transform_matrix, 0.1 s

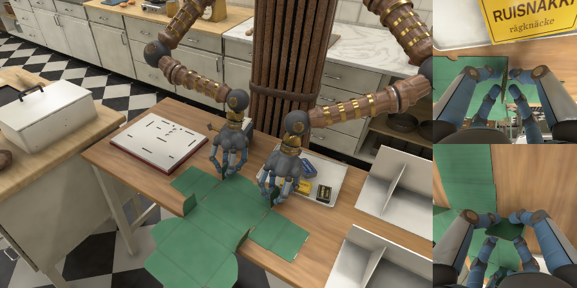R 582 -49 40, 31 -4 -95, -48 85 -19, 30, tips 0 -25 179, 25 -1 179, 0 25 179, -25 0 179. L 637 160 40, 30 -8 -95, -48 85 -22, 30, tips 0 25 179, 25 0 179, 0 -25 179, -24 0 179. Base. Camera 1333 276 863, -69 -33 -65, -41 91 -3
right matrix: -0.818 -0.485 0.310 0.582 -0.520 0.853 -0.036 -0.049 -0.247 -0.191 -0.950 0.040; gripper: 0.030; thumb: 0.000 -0.025 0.179; index: 0.025 -0.001 0.179; middle: 0.000 0.025 0.179; ring: -0.025 0.000 0.179
left matrix: -0.826 -0.478 0.299 0.637 -0.521 0.850 -0.078 0.160 -0.217 -0.220 -0.951 0.040; gripper: 0.030; thumb: 0.000 0.025 0.179; index: 0.025 0.000 0.179; middle: 0.000 -0.025 0.179; ring: -0.024 0.000 0.179
base: 0.000 0.000 0.000

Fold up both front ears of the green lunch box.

right matrix: -0.818 -0.485 0.311 0.582 -0.520 0.854 -0.036 -0.049 -0.248 -0.191 -0.950 0.040; gripper: 0.018; thumb: 0.000 -0.019 0.179; index: 0.020 0.000 0.179; middle: 0.000 0.019 0.179; ring: -0.019 0.000 0.179
left gripper: 0.020; thumb: 0.000 0.019 0.179; index: 0.019 0.000 0.179; middle: 0.000 -0.020 0.179; ring: -0.019 0.000 0.179
